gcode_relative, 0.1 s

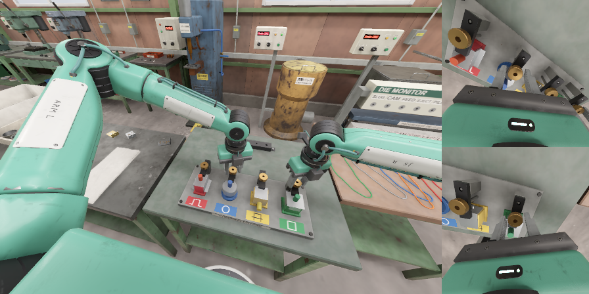R 484 -173 110, -1 0 -100, 40 -92 0, 40. L 485 58 109, 0 0 -100, 41 -91 0, 40. Base. Camera 136 19 562, 70 17 -69, 24 -97 0

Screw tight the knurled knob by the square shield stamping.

T1 G91 G1 X0.0 Y0.0 Z0.0 A0.0 B0.1 C9.2 S39.6
T2 G91 G1 X0.0 Y0.0 Z0.0 A0.1 B-0.3 C11.5 S39.9
